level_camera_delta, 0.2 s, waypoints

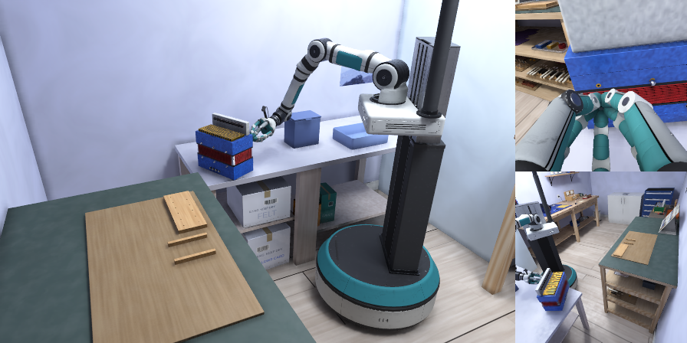R -25 694 1799, -63 25 -73, -24 84 49, 3, tips 0 -9 146, 9 -2 147, 5 8 148, -6 8 147, -9 -3 147. Base. Camera 1510, 0 44 90, 100 1 0

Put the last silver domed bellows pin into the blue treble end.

R498501495500500500497t500511493i483504488m489486489r510487490l516505490 B500500500
